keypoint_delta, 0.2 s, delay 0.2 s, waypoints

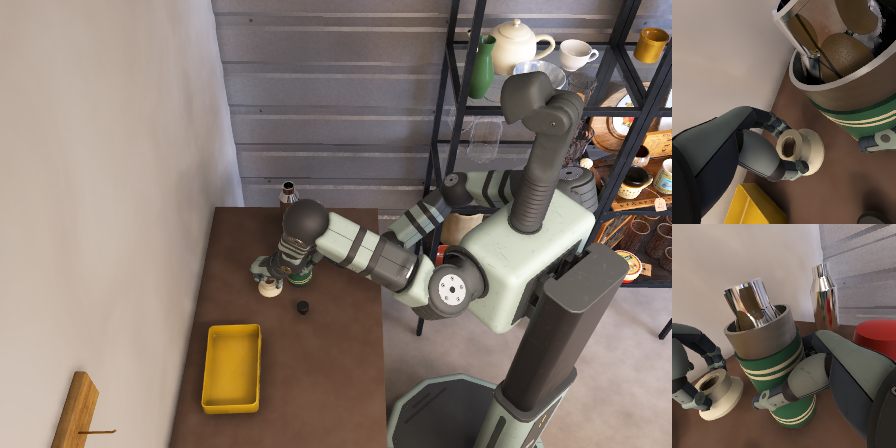R -107 1352 1039, -86 41 -31, -35 -1 94, 68, tips 13 -2 105, 18 82 107, 4 75 107, -10 76 103. L -177 1347 972, 0 100 1, 84 0 -55, 41, tips 13 -10 104, 20 -64 105, 5 -64 105, -9 -37 47. Base. Camera 1425, 0 76 66, 100 0 0

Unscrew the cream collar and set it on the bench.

R500501501496499512505500485t500526501i501490502m500487498r500494500 L500537499481501504515500496t501491499i499505499m500504499r500501500 B500500500
